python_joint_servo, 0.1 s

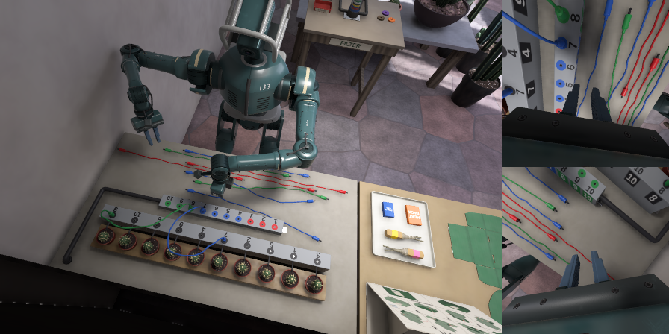R joints 107 101 -95 135 -87 80 -15, 331 -357 990, 31 15 -94, 73 -67 13, 22. L joints 89 7 -89 80 -93 90 -23, 475 -33 931, 3 1 -100, -100 9 -3, 22. Torso joints 369. Base. Camera 897 107 1919, -49 -4 -87, -18 98 6
right.servo_j([1.861, 1.766, -1.661, 2.348, -1.519, 1.400, -0.258])
right.gripper.move(0.022)
left.servo_j([1.547, 0.121, -1.556, 1.390, -1.626, 1.575, -0.394])
left.gripper.move(0.022)
torso.move(0.369)
base.move(0.000, 0.000, 0.000)

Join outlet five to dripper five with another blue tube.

right.servo_j([1.809, 1.566, -1.683, 2.345, -1.621, 1.460, -0.148])
left.servo_j([1.558, 0.221, -1.601, 1.454, -1.652, 1.610, -0.452])
